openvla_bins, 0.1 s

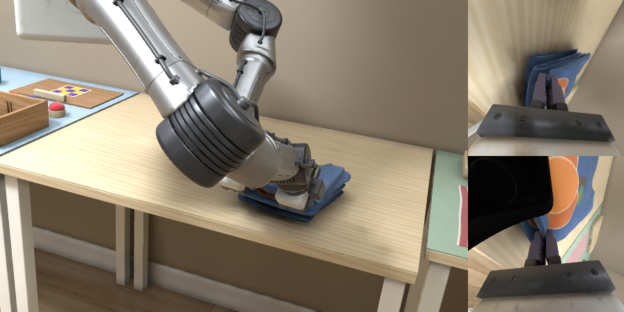R 144 83 1093, 29 40 87, 38 -88 28, 6. L 33 52 1146, 28 41 87, 37 -88 29, 7. Base. Camera 1325, 8 -92 -38

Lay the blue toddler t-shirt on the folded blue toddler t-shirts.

128 127 128 128 128 128 52 128 127 128 128 128 128 57 128 128 128
